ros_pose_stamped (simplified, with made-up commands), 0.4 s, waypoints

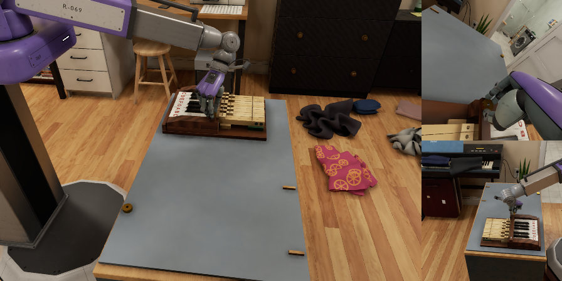R 599 122 101, 1 0 -100, -45 -89 -1, 16, tips 14 32 122, 24 64 122, 6 63 123, -8 29 64, -17 31 57. Base. Camera 698 -758 663, -9 79 -61, 99 12 0
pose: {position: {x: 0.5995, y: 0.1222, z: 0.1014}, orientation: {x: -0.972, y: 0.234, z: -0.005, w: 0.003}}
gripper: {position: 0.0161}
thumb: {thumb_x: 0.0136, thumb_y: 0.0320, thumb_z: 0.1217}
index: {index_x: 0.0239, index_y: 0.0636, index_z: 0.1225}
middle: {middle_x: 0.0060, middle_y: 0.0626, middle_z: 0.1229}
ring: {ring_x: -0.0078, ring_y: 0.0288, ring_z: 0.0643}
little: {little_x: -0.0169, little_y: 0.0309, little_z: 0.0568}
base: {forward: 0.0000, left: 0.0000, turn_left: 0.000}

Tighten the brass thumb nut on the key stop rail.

pose: {position: {x: 0.6009, y: 0.1216, z: 0.1024}, orientation: {x: -0.854, y: 0.520, z: -0.001, w: -0.002}}
gripper: {position: 0.0014}
thumb: {thumb_x: 0.0195, thumb_y: 0.0490, thumb_z: 0.1157}
index: {index_x: 0.0225, index_y: 0.0564, index_z: 0.1208}
middle: {middle_x: 0.0054, middle_y: 0.0543, middle_z: 0.1197}
ring: {ring_x: -0.0080, ring_y: 0.0289, ring_z: 0.0626}
little: {little_x: -0.0162, little_y: 0.0309, little_z: 0.0577}
